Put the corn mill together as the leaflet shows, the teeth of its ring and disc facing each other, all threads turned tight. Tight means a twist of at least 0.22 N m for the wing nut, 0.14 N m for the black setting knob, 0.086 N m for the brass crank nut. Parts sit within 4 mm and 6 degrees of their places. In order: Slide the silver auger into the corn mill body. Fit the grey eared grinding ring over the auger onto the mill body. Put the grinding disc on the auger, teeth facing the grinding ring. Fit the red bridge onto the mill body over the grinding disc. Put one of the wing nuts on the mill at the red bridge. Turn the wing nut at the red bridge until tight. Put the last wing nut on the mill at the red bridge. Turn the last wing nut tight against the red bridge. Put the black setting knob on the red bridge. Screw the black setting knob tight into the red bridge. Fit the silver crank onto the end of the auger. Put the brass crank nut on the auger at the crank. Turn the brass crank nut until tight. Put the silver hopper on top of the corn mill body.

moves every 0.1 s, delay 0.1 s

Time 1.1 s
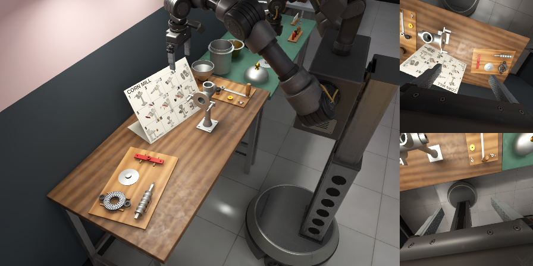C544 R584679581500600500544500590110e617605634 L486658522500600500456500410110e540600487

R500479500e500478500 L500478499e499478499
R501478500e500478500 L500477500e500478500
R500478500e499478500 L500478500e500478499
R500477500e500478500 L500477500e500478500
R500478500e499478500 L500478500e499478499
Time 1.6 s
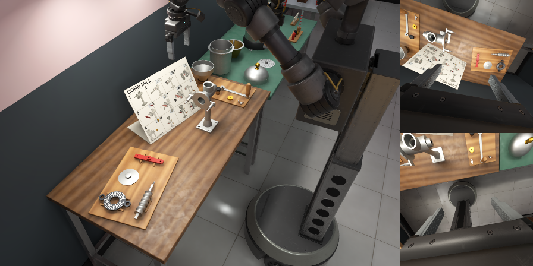C544 R584668581500600500544500590110e617594634 L486647522500600500456500410110e540589487

R500482499e498479501 L500482500e496478495
R500489499e497485501 L500489500e496484494
hold
hold
hold
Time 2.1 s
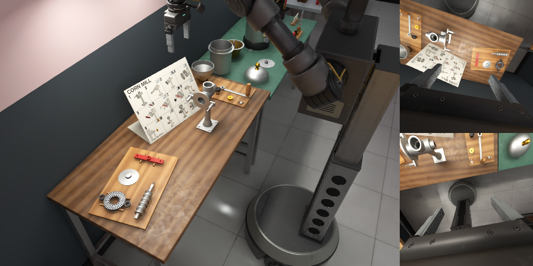C544 R584664580500600500544500590110e616588634 L486642521500600500456500410110e538583486

R500499501
L501499500
hold
B504500507
B510500519
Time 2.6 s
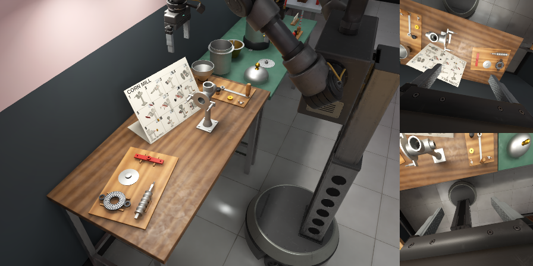C544 R584664581500600500544500590110e616588634 L486642522500600500456500410110e538583486

L498501499 B518501535
B525501549
R495501498 B532502560
R495500497 L496502497 B537502567
B539502573
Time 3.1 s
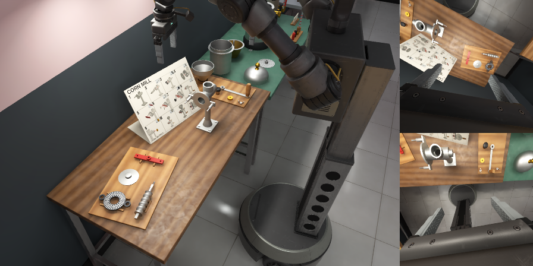C544 R558664573500600500526500597110e579588631 L472642496500600500474500403110e531583470

B539503574
B538503574
B536502567
B531502557
B525501548
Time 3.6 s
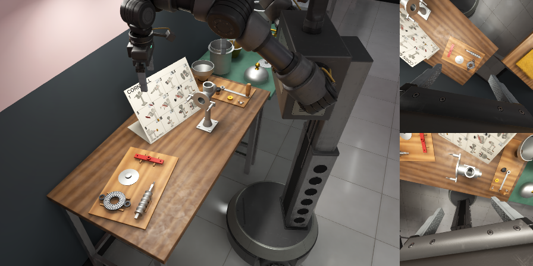C544 R525664554500600500501500600110e531588616 L462642458500600500499500400110e525582448

B518501535
R504499502 B511501519
L504497503 B504500504
R504499503 L503498504 B500500490
B499500477
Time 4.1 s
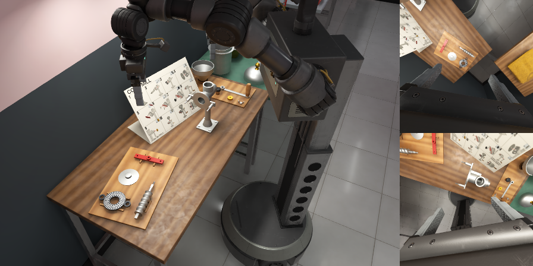C544 R517664548500600500495500600110e519588610 L461642448500600500506500400110e524582443

R501500503 L500499503 B500500464
L498500502 B500500453
B500500443
R500500502 L499500502 B500500434
B500500428
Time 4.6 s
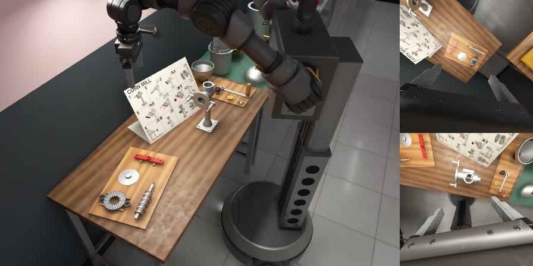C544 R526664565500600500513500599110e539588626 L451642478500600500487500401110e512583461

B500500424
L502499501 B500500421
B500500421
B500500424
B500500428
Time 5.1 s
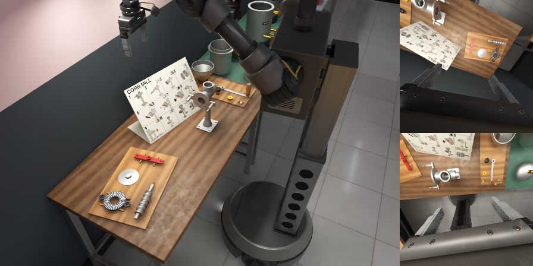C544 R544664586500600500541500591110e574588641 L448642524500600500460500408110e502583490

B500500435
B500500443
B500500452
L499500498 B500500464
B500500476
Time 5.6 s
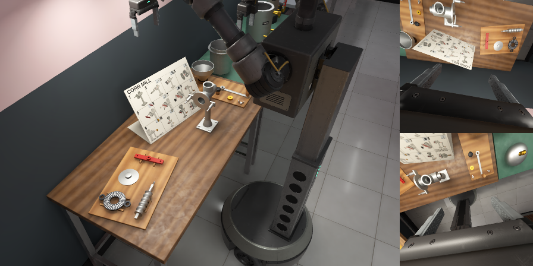C544 R560663598500600500558500582110e600588645 L453642555500600500443500418110e499583512

R498500498 L498500497 B500500489
L499500497
L499500497
hold
hold
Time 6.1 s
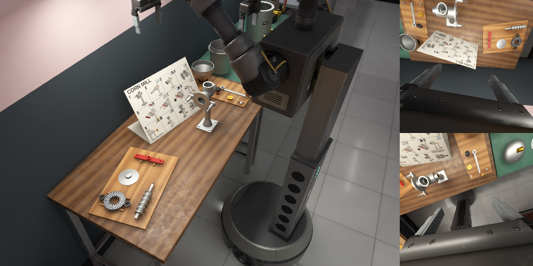C544 R561664598500600500559500580110e602588645 L453642557500600500441500419110e499583513

hold
R504504510500503500500e509499503 L498507494500502500460
R506509520500507500500e519499507 L494516487500505500460e486497474
R510514532500512500500e531498509 L490527477500508500460e479499461
R512516539500515500500e537499510 L489534472500510500460e476503458
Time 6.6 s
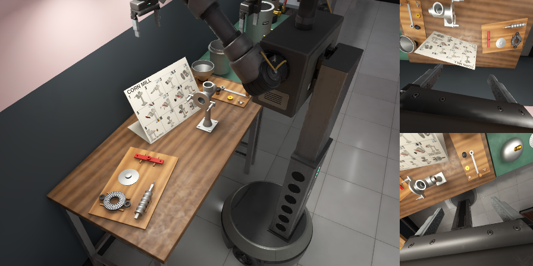C544 R563666603500600500564500577110e605588646 L452646554500600500438500422097e496582508

R516519547500517500500e538506515 L488540468500511500470
R516521550500518500500e535509515 L487542467500512500500
R515521549500517500500e530513515 L487543466500512500500
R512518542501515500500e524515513 L487544465500513500500e475521461
R509513530501511500500e516514511 L488543463500512500500e475525461
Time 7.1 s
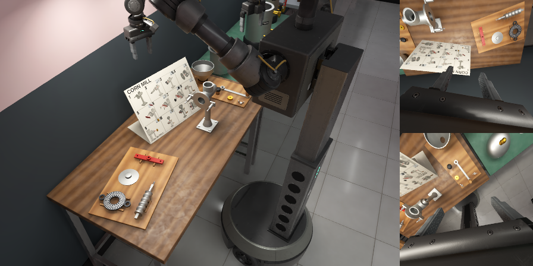C544 R570676628500600499585500553110e625593655 L445668537500600500422500437060e481589485

R506508519501507500500 L489543462500512500500e478527463
R503503510 L490542461501512500500e480527463
L491542461500512500500e482531463
L492541461500512500500e484531464
L494543461500512500500e487532464
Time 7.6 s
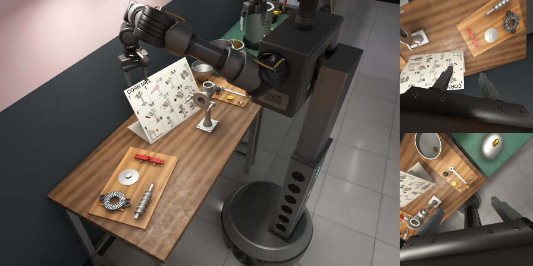C544 R572679633500600500588500548110e628596657 L441687520500600500412500453060e473600470

L495541461500512500500e490531465
L496542460500512500500e492532465
L497541459500512500500e494533465
L497541459500512500500e497533465
L499540459500512500500e499535466
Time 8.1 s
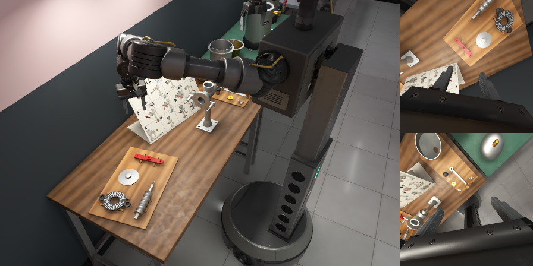C544 R572679633500600500588500548110e628596657 L438710498500600500403500474060e467619449

L499540459500511500500e502532467
L501539458500511500500e505531466
L502539458500511501500e507530468
L503539457500511501500e509532468
L504538457500511500500e511530469
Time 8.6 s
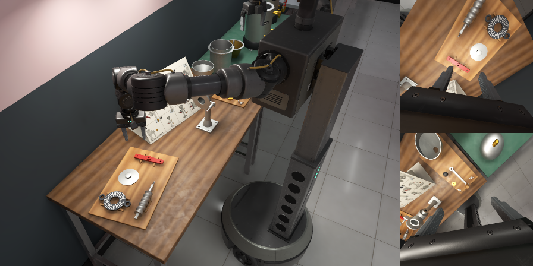C544 R572678633500600500588500548110e628596657 L439730478500600500400500494060e470635432

L505538457500511500500e513531470
L505537457500511501500
R500500500 L506537457500511501500
Re499500500 L507537456500511500500e515519476
L508536456500510500500
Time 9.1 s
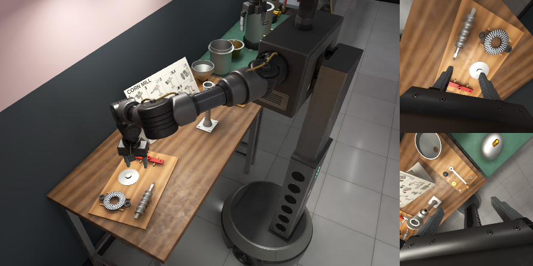C544 R572679633500600500588500548110e628596657 L441749456500600500401500513060e477647419

L508536457500510500500
L507533461500509500500
L505528467500508500500
L504520476500506501500
L503514483500504501500
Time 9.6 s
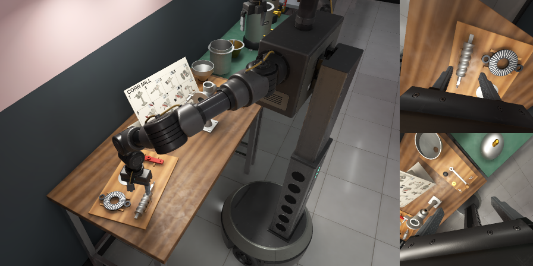C544 R572679633500600500588500548110e628596657 L444763439501600500404501526060e481652413

L501507492
L501502497500501500500
hold
hold
hold
hold
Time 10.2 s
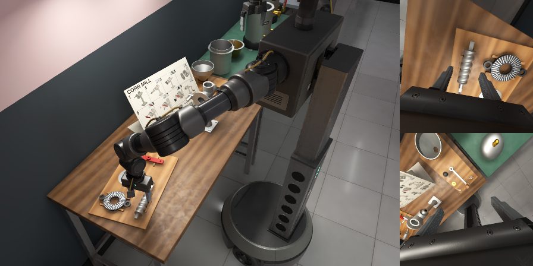C544 R572679633500600500588500548110e628596657 L445766436500600500404500529060e482653412

L499510500
L499520501
L499529501
L499530501
L500527500
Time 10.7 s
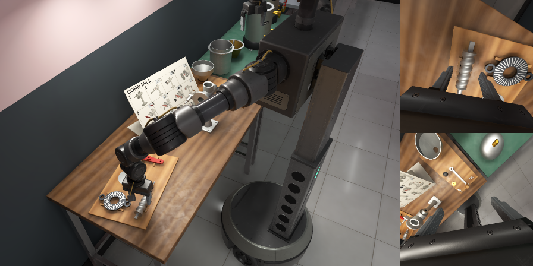C544 R572679633500600500588500548110e628596657 L444776436500600500404500529060e479658417

L501519500
L501510500
hold
hold
hold
L500500500499500500463
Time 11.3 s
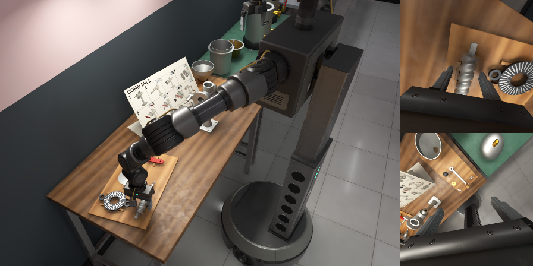C544 R572679633500600500588500548110e628596657 L444781436500600500404500529060e478661419

hold
L500500500500500500500
hold
hold
hold
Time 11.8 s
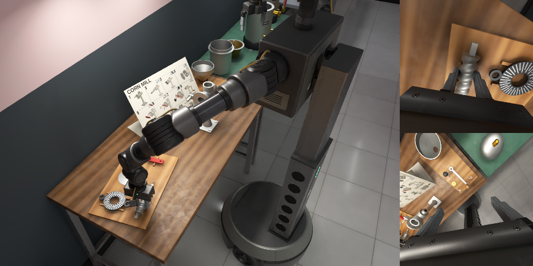C544 R572679633500600500588500548110e628596657 L445781436500600500404500529035e478661420

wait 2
L499489500
L499478501
L501464504
L505455508
L511454520500502500500
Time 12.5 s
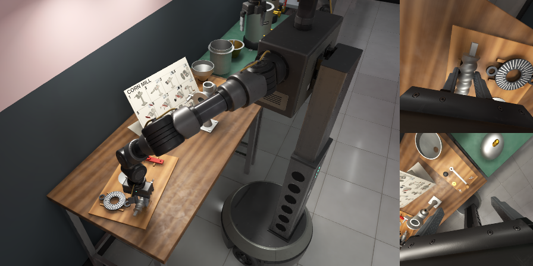C544 R571679633500600500588500548110e628596657 L444772437500600499404500529035e481655414

L517460532500503500500
L522466542500504500500
L523469544501504500500
L524470545501505499500
L525470545500505499500
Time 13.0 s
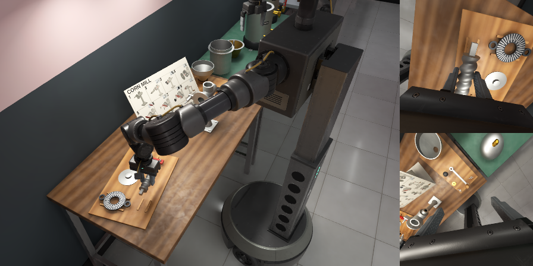C544 R572679633500600500588500548110e628596657 L453755453499600499406500534035e482651412

L525470546500505500500
L525472546500504500500e483491523
L525474547501504499500e481489527
L525478548501503499500e479491533
Re501500500 L527482549501503499500e478493540
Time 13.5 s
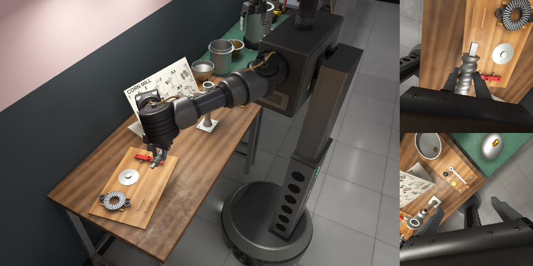C544 R572679633500600500588500548110e628596657 L466742476500600499409500541035e473647424

L527485550500503500500e477492546
Re501500500 L527487550500503500500e478493552
L528488551e480491555
Re500499499 L528489551501502499500e484486561
L527489550501502499500e489484563
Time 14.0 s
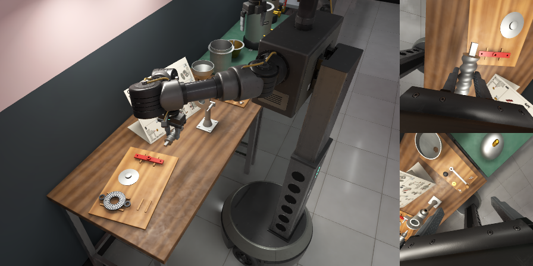C544 R572679633500600500588500548110e628595656 L479736500500600499411500545035e463642451

L526491546500502500500e492488560
L525492543e496493556
L522495539501501500500e499496548
L519497534e502497542
L518497532
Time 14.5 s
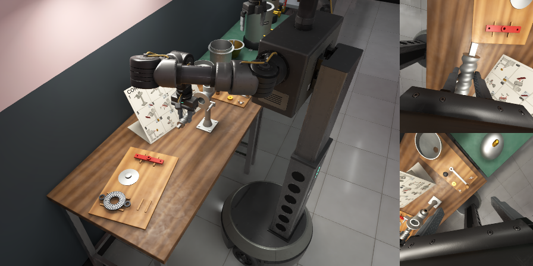C544 R572679633500600500588500548110e628595656 L490734522500600499412500547035e461639478

L516497529
L514498524
L510498518
L506497510
L502497503
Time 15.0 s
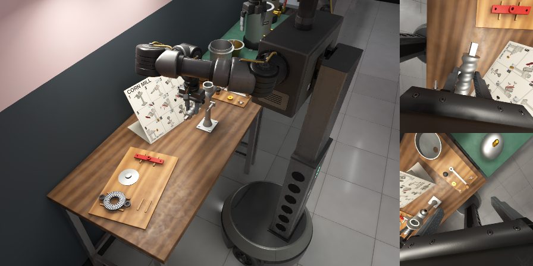C544 R572679633500600500588500548110e628595656 L497734534500600499412500547035e463639492

hold
hold
hold
L503497502
L506496505501501499500
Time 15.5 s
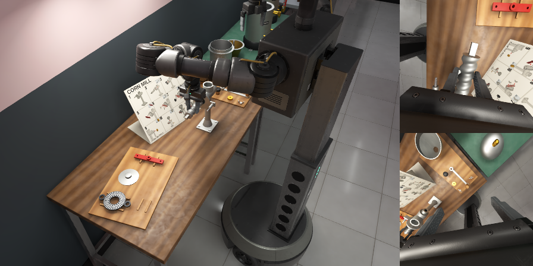C544 R572679633500600500588500548110e628595656 L497734534500600499412500547035e463639491

L507496507
L506497508
L506497509
L506497511
L507497513
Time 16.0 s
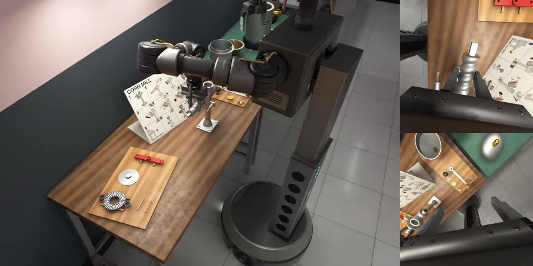C544 R572679633500600500588500548110e628595656 L500733538500600500412500548035e464639496

L509498515
L510498516
L510498517
L509497515
L508497512
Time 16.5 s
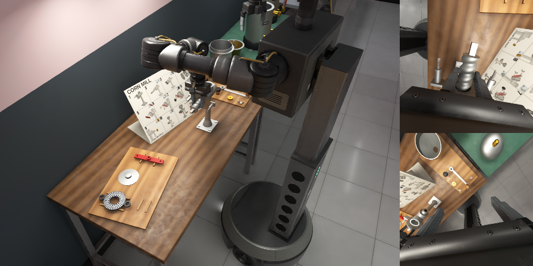C544 R572679633500600500588500548110e628595656 L504733545501600500412501548035e467640505

L504497507
L502498503
hold
hold
hold
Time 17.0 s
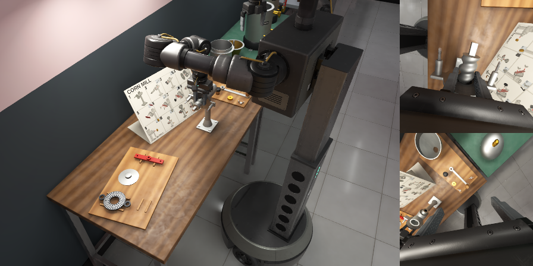C544 R572679633500600500588500548110e628595656 L505733548500600500412501548035e468640507

L500499500500500500511
hold
hold
hold
hold
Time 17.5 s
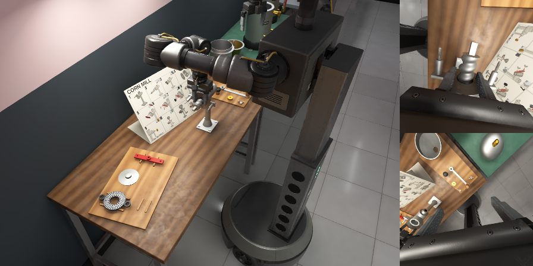C544 R572679633500600500588500548110e628595656 L505733548500600500412500548046e468640507

hold
L496500491
L491500482e492496480
L486500474
L484500472
L486500475
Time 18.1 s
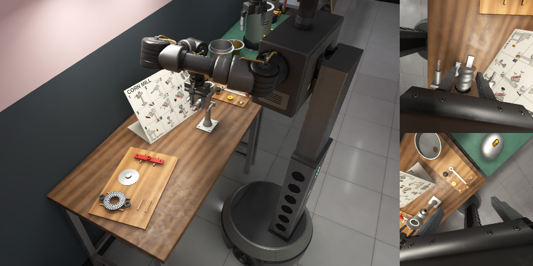C544 R572679633500600500588500548110e628595656 L502733541501600500412500548046e466639501

L490500482
L495500491
hold
hold
hold
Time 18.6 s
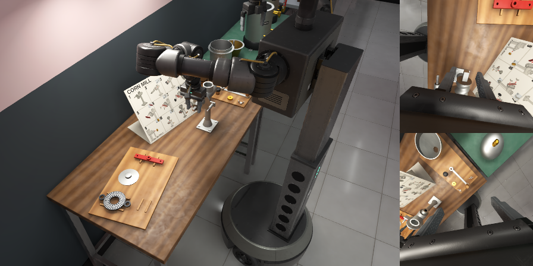C544 R572679633500600500588500548110e628595656 L498733535501600500412501548046e463639492

hold
L500500499500500500460
L500500499500500500460
L500500500500500500460
L500500500500500500467
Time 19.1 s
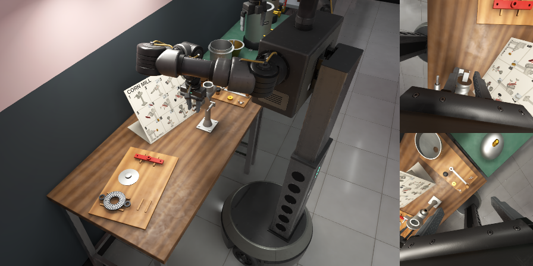C544 R572679633500600500588500548110e628595656 L498733535501600500412501548019e463639492

hold
hold
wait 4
L503499506
L506499511
L508500516
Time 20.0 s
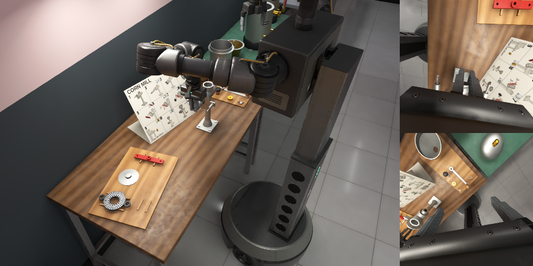C544 R572678633500600500588500548110e628595656 L499733536500600499412500548012e464639494

L509500516
L509500517
L508500516
L508500516501500500500
L508500516
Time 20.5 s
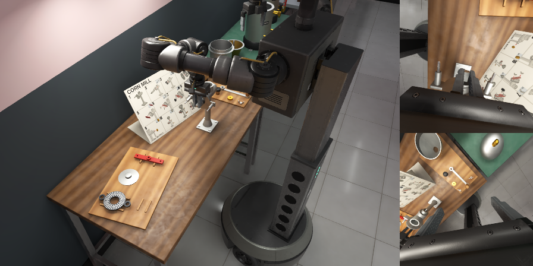C544 R572679633500600500588500548110e628595656 L503733544500600499412500548012e466640503

L507500515e505499513
L506500513e504498510
hold
L502500504
hold
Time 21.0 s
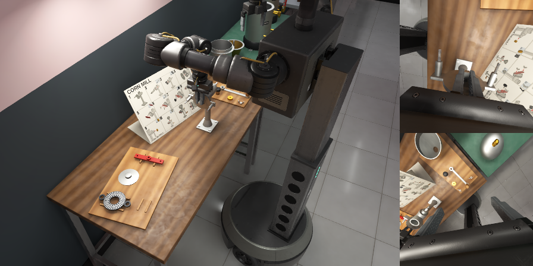C544 R572678633500600500588500548110e628595656 L505733548499600499412500548012e469639508

hold
hold
L501500502500500500500
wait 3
L501500502500500500510
hold
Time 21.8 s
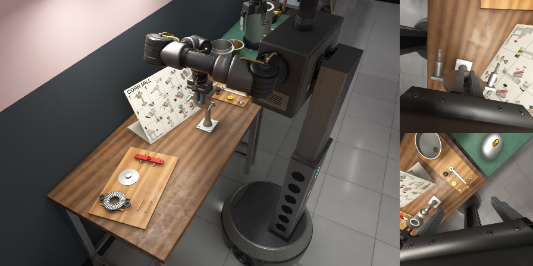C544 R572678633500600500588500548110e628595656 L505733548499600499412500548012e468639508

hold
L500500500
hold
hold
L500500499
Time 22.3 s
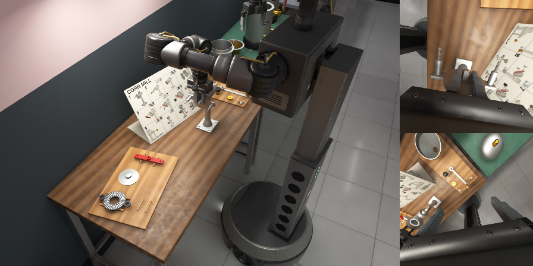C544 R572679633500600500588500548110e628595656 L505733548499600499412500548022e468639508

L500499499500500500540
R500500500 L499492498501500500540e500489497
L497482496501500500540e500475493
L492473488501501500540e498467483
L485470479500504500540
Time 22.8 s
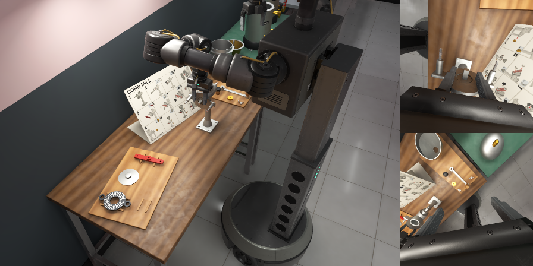C544 R572679633500600500588500548110e628596656 L504729547499600500412500548060e468632505

L476482469500508500540
L468501462500513499528
L464516458500515499500
L462520457500516500500e490514445
L463521458500516501500e494513448
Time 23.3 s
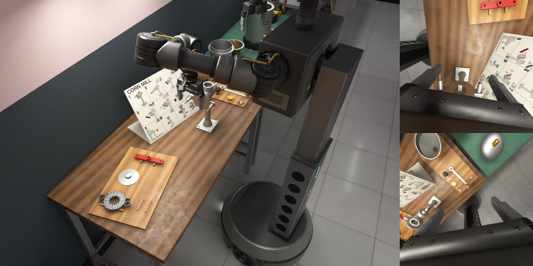C544 R572679633500600500588500548110e628595656 L491726531500600500422500563110e462632481

L464520459500516501500e496517445
L465519459500516500500e499519445
L464520458500516500500
L463521458500516501500
L462521458499517501500
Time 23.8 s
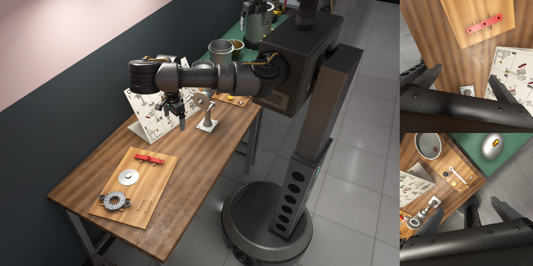C544 R572679633500600500588500548110e628595656 L473736510500600501442500582110e463640455

L463520459499517500500
L464519459500516500500
L464520459500516501500
L464520459500516501500
L463520458500517501500
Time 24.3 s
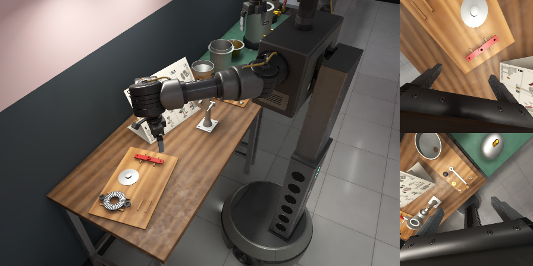C544 R572679633500600500588500548110e628595656 L454746490500600500467500594110e467645438

Re501500500 L464520458500516500500e508514480
L463520459500516501500
L464520459500516501500
L464519459500517501500
L464520458500517500500
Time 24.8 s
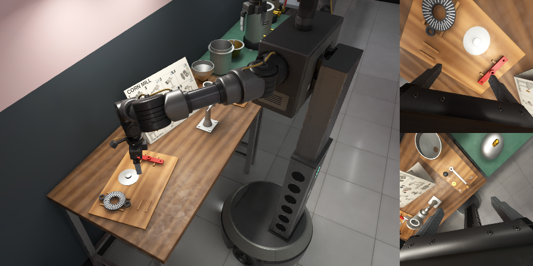C544 R572679633500600500588500548110e628595656 L436756469500600500494500600110e470651432

L463520459500517501500
L463520460500516501500
L467518463500515501500e496521514
L471516468500513500500e496526519
L478512475500510500500
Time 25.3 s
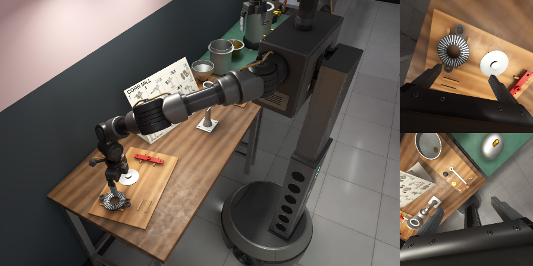C544 R572679633500600500588500548110e628595656 L419766449500600501521499598110e468660438

L484508483499507501500
L491504491
hold
L500500499500500500500
hold
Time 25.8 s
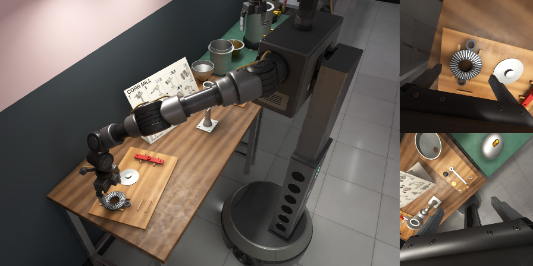C544 R572679633500600500588500548110e628595656 L413769443500600500529500596110e467665443

hold
L501509499
L502518499
L502525499
L501526500
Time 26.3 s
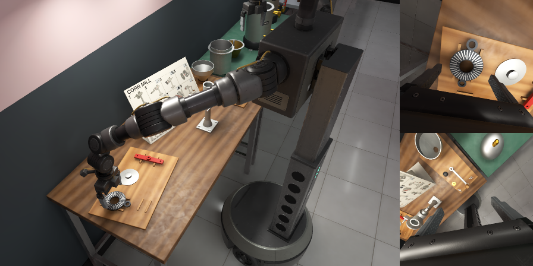C544 R572679633500600500588500548110e628595656 L414773443500600500529500596110e467670445

L501522500
L500516500
L500509500
hold
hold
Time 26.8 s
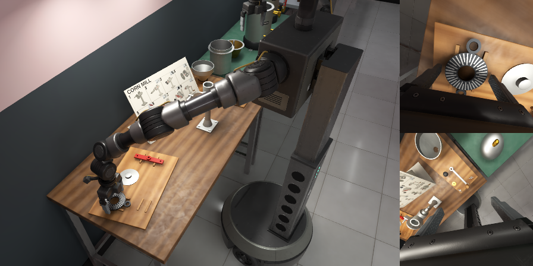C544 R572679633500600500588500548110e628595656 L414782443500600500529500596110e469677450

hold
L500499500500500500473
hold
hold
hold
hold
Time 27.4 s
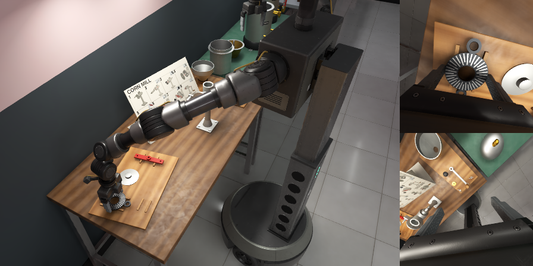C544 R572679633500600500588500548110e628595656 L414782443500600500529500596094e468677450

hold
L500500500
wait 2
L500490500
L501478502501500500500
L507465509504501499500
L516460517508501497500
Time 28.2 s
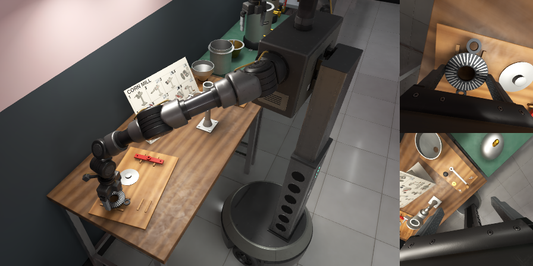C544 R571679633500600500588500548110e628595656 L415775444501600502529498596094e468669444

L525465528514502494500
L531475535517502492500
L533483540519502492500
L534484541520502492500
L534484540520502492500
